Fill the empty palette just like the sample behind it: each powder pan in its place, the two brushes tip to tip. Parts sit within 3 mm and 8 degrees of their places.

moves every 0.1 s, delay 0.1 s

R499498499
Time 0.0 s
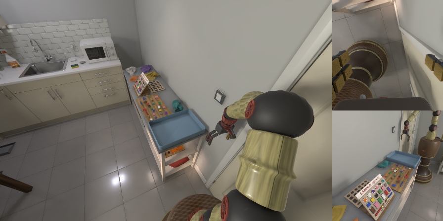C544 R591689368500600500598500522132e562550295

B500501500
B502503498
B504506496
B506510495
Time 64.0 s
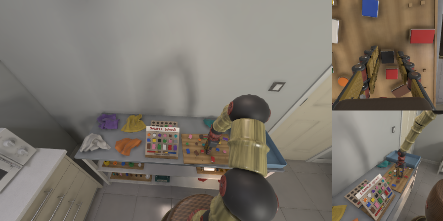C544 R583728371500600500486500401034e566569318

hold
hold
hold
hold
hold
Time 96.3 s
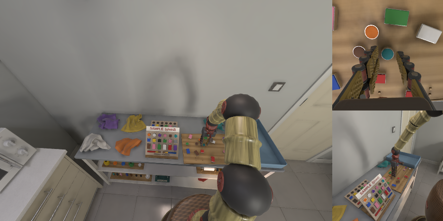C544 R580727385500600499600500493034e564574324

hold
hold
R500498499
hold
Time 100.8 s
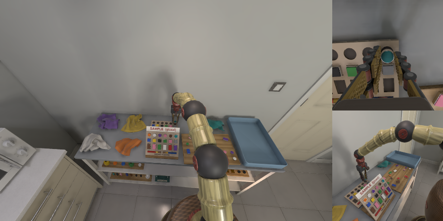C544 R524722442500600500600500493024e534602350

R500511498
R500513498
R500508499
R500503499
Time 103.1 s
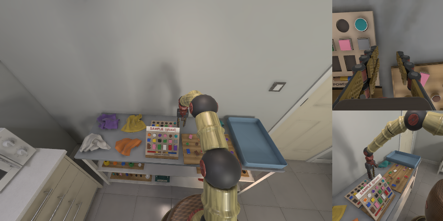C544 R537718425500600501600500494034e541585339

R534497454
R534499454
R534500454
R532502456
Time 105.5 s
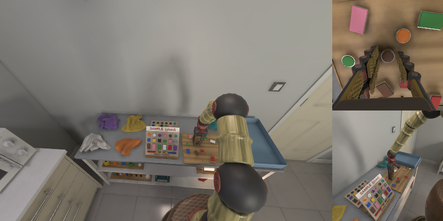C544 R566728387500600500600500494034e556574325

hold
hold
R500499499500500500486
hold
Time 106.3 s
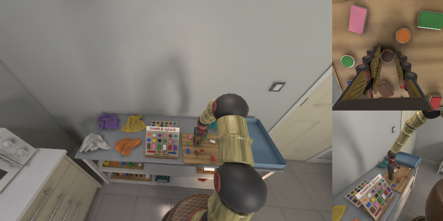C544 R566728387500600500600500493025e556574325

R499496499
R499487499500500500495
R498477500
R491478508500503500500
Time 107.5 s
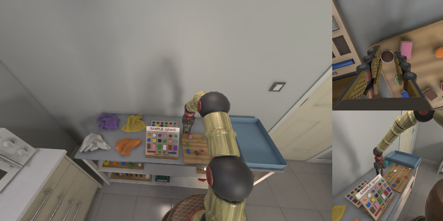C544 R544718411501600499594499467024e544578333

R463500538501513500500
R463501538501513500500
R464502537501513500500
R466503535502512501500
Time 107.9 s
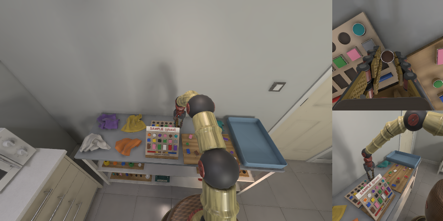C544 R526719429501600499585499447024e534592344

R470504532502511501500
R477505524501509501500
R484505517501506501500
R492503508501503500500
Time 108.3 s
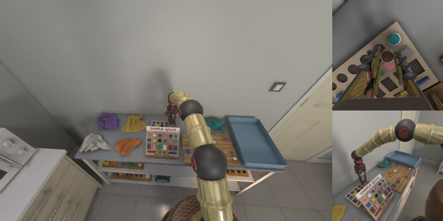C544 R515721441500600499576499435024e529603350

R498500502501501500500
hold
hold
hold
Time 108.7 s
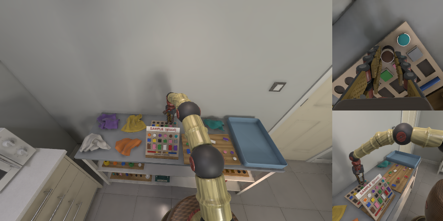C544 R513722443500600500575500434024e529604350

hold
R502498499
R502498499
hold
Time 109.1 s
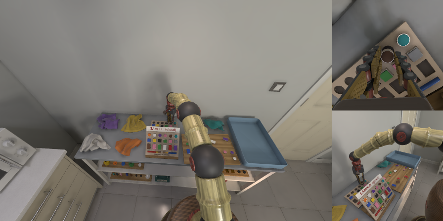C544 R514722443500600500575500434024e529604350

hold
R501504499
R501510499
R501512499
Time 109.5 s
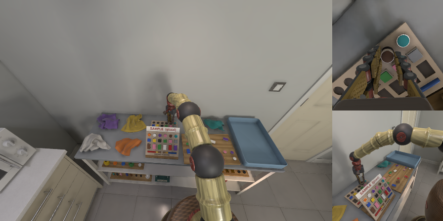C544 R514725443500600500575500434024e529605351

R501508499
R501504499
hold
hold
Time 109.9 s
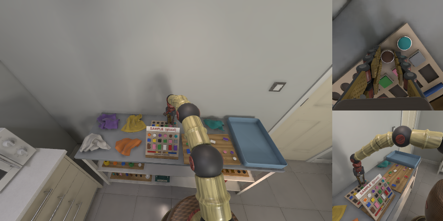C544 R514727443500600500575500434024e529607351

hold
R500499498500500500510
R500499498500500500507
hold
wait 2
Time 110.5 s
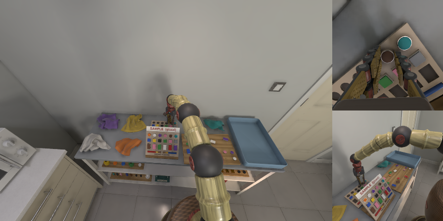C544 R514727443500600500575500434030e529607351

hold
hold
hold
R501488499
R503478498
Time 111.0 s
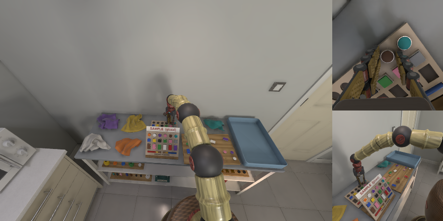C544 R514727443500600500575500434031e529606351

R513477492
R524485482
R536491474
R543492470
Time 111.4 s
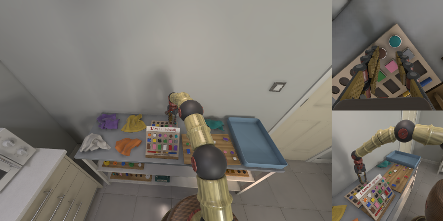C544 R520720438500600500575500434031e534596346

R547493467
R547494466
R546495466
R546496467
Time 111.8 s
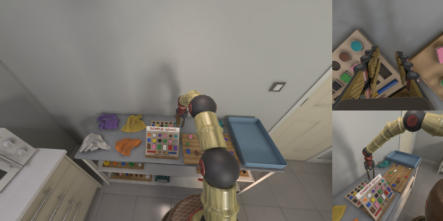C544 R537718427500600501575501434031e541587341

R546496467
R546497467
R546497467
R546497466
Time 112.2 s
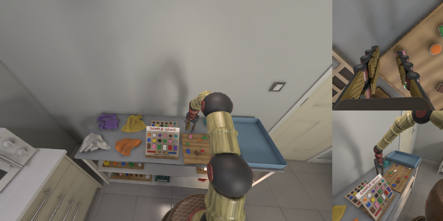C544 R556717413500600501575501434031e551579334

R546497466
R545498466
R545499467
R545499467
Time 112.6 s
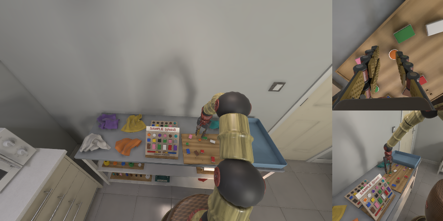C544 R578717398500600500575501434031e563572325

R545499467
R545499467
R545500466
R545501467
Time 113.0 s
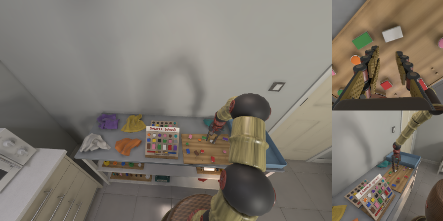C544 R597718385500600500575501434031e573570318

R542502468
R539503471
R530503478
R521503484
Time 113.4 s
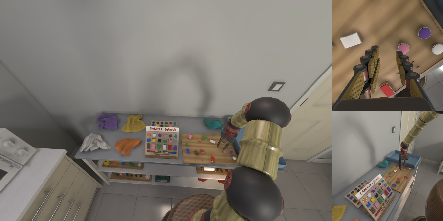C544 R614719372500600500575501434031e581570313

R510501491
hold
R499498499
hold
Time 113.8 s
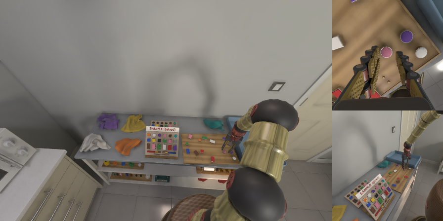C544 R618720369500600500575500434031e582570313

hold
hold
R499498499
R498498499
hold
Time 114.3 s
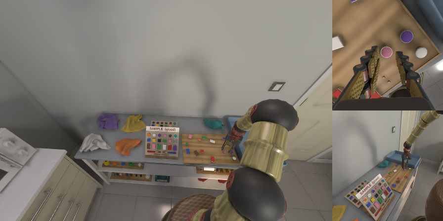C544 R618720370500600500575500434031e582570313

hold
hold
R499503499500500500503
R499508499
R499511499
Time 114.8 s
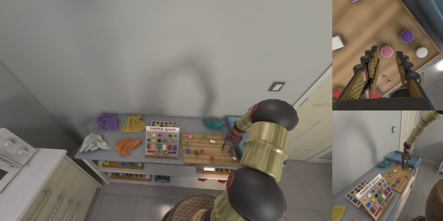C544 R617722370500600500575500434031e583571314

R500511500
R499510499
R499508499501500500500
R499504499
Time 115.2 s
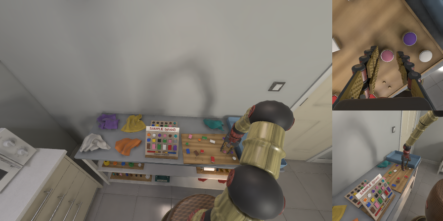C544 R617726370500600499575500434034e584574315

hold
hold
hold
R499498499500500500486
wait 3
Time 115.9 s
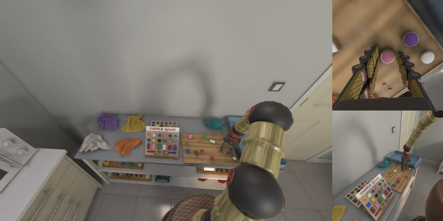C544 R617728370500600500575500434034e584574316

hold
hold
hold
hold
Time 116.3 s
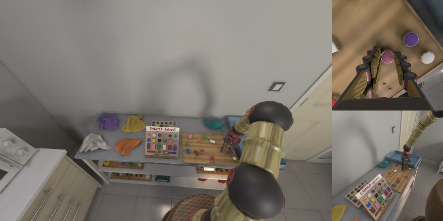C544 R617728370500600500575500434025e584574316

R500493498
R500482498500500500495
R493477503
R482482510
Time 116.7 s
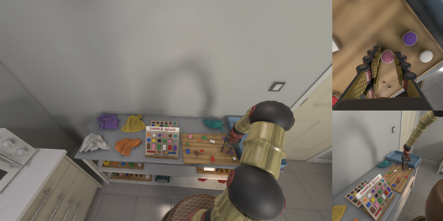C544 R617724370500600500575500434024e582571313

R469491518
R460494525
R455494529
R453494529
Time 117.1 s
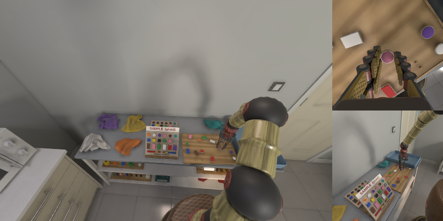C544 R604720378501600499575499434024e574570318

R453495529
R453496528
R454496528
R454496529
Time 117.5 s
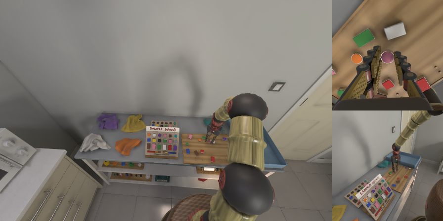C544 R587719389501600499575499434024e566571322

R453497529
R453498529
R453499529
R454498529
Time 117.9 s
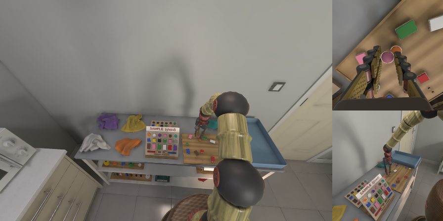C544 R568718402501600499575499434024e557574328

R454498529
R454499528
R453499529
R453499528
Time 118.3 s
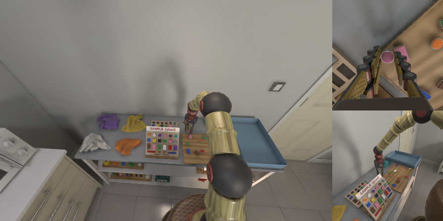C544 R546718416500600499575499434024e544582337

R454500529
R454501529
R454501529
R454501528
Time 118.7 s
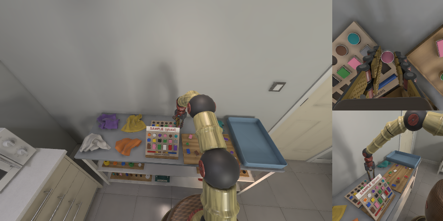C544 R529719427500600499575499434024e537588342

R456502527
R459503526
R466504522
R475504516
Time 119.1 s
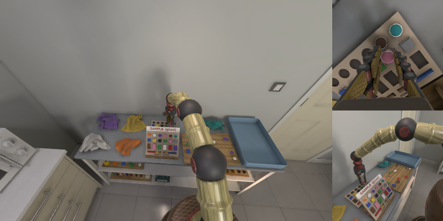C544 R509721440501600499575499434024e526603349

R486502509
R495499503
hold
hold
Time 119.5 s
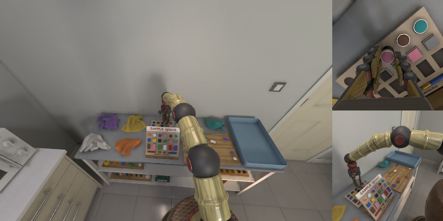C544 R503722443500600500575500434024e524606350

hold
hold
hold
R502498499
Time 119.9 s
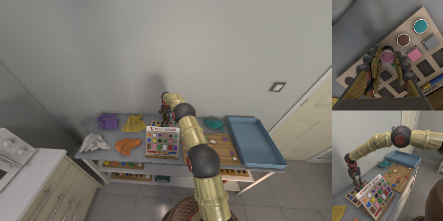C544 R503722443500600500575500434024e524606350

R502498499
hold
hold
R501504499
R502510499
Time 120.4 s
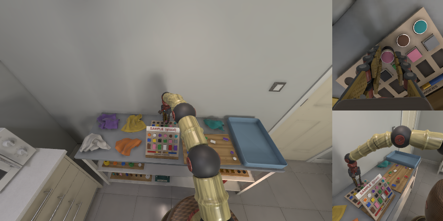C544 R504722444500600500575500434024e524607351

R502512499
R501509499
R501504499
hold
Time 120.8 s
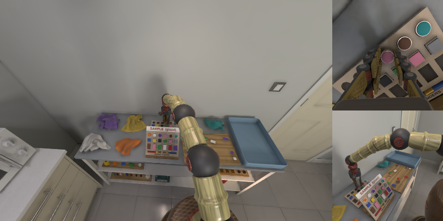C544 R504727444500600500575500434024e524609351

hold
R501499498500500500510
R501499499500500500507
hold
hold
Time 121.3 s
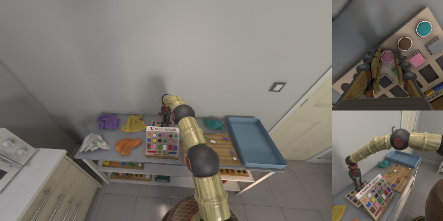C544 R504727444500600500575500434024e524610352

hold
hold
hold
hold
R501488499
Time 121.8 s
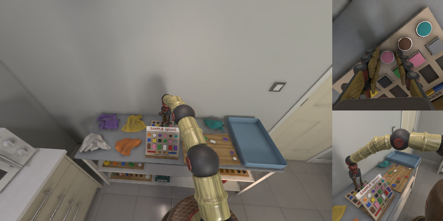C544 R504727444500600500575500434031e524610352

R503478498
R513477493
R525486485500501500500
R538491478
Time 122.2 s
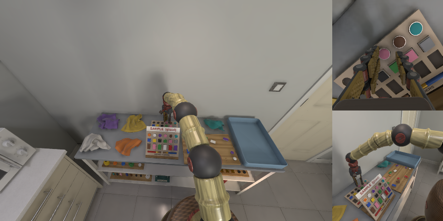C544 R509721441500600500575500434031e527602349

R545492473500501500500
R548493471500502500500
R548495471
R549496471499501500500
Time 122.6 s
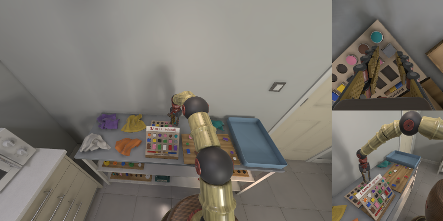C544 R527719430500600501574501432031e536589343

R548496471499501500500
R548496471499502499500
R548496471
R548496471
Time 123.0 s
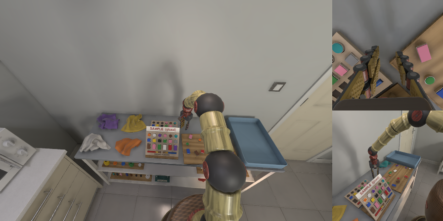C544 R548718418500600501572501431031e546581336

R547496471499501500500
R547497471500502500500
R547498470
R547498470499501499500
